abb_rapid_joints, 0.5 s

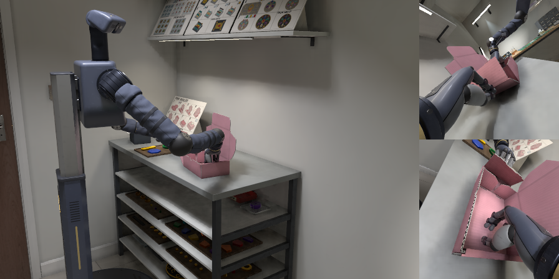R joints 41 30 -58 82 74 -57 -44, 520 -80 868, 1 0 -100, 23 97 0, 21, tips 15 28 125, 23 64 126, 6 64 125, -10 40 66, -21 39 59. L joints 20 34 -30 68 128 -66 -103, 507 156 894, 16 -68 -71, -16 69 -70, 0, tips 15 -40 125, 23 -48 125, 7 -49 125, -10 -41 61, -21 -40 55. Torso joints 809. Base. Camera -214 -1735 1457, 40 89 -23, 91 -41 0
T_ROB_R: MoveAbsJ [40.8,30.3,-57.8,82.3,73.8,-57.3,-44.0], vmax, fine, tool0;
T_ROB_R: g_MoveTo 20.6;
T_ROB_R: Set_thumb [15.2,28.3,124.6];
T_ROB_R: Set_index [23.4,63.9,125.5];
T_ROB_R: Set_middle [6.1,64.0,124.9];
T_ROB_R: Set_ring [-9.7,40.2,66.1];
T_ROB_R: Set_little [-21.2,39.0,59.4];
T_ROB_L: MoveAbsJ [20.1,34.1,-29.6,67.5,128.0,-65.9,-103.1], vmax, fine, tool0;
T_ROB_L: g_MoveTo 0.0;
T_ROB_L: Set_thumb [15.0,-40.3,124.6];
T_ROB_L: Set_index [23.4,-48.2,125.0];
T_ROB_L: Set_middle [6.5,-48.6,124.6];
T_ROB_L: Set_ring [-10.1,-41.1,61.1];
T_ROB_L: Set_little [-21.3,-39.8,55.5];
Set_torso [808.9];
Set_base [0.0,0.0,0.0];

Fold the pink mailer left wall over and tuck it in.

T_ROB_R: MoveAbsJ [40.1,29.8,-58.0,80.6,74.3,-56.6,-45.7], vmax, fine, tool0;
T_ROB_R: g_MoveTo 19.4;
T_ROB_R: Set_thumb [12.8,31.2,124.3];
T_ROB_R: Set_index [23.9,66.7,126.3];
T_ROB_R: Set_middle [6.0,64.2,125.0];
T_ROB_R: Set_ring [-9.8,40.2,66.2];
T_ROB_R: Set_little [-20.9,39.0,59.4];
T_ROB_L: MoveAbsJ [21.7,30.8,-29.8,66.0,131.3,-68.8,-104.5], vmax, fine, tool0;
T_ROB_L: g_MoveTo 10.3;
T_ROB_L: Set_thumb [15.0,-31.2,124.0];
T_ROB_L: Set_index [23.7,-59.6,124.1];
T_ROB_L: Set_middle [6.4,-65.4,125.1];
T_ROB_L: Set_ring [-9.8,-39.7,65.6];
T_ROB_L: Set_little [-21.4,-38.8,58.9];
